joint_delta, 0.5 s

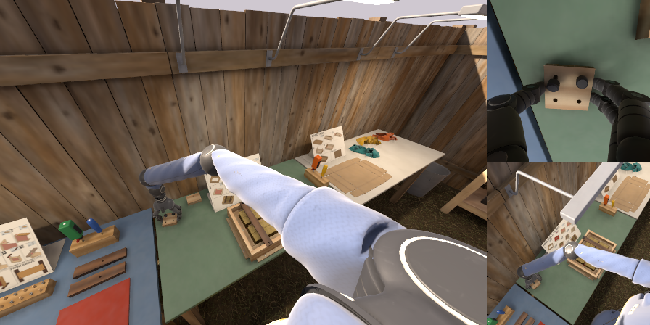R joints 78 -2 -115 48 -63 6 -112, 900 81 26, 0 0 -100, -23 -97 0, 79, tips 0 -53 177, 15 49 178, -15 49 178. Torso joints 902. Base. Camera 137 -43 932, 71 -38 -60, -47 -88 0

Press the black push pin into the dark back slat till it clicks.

R499499499498502499499499t500499500i500501500m500501501 B500500500
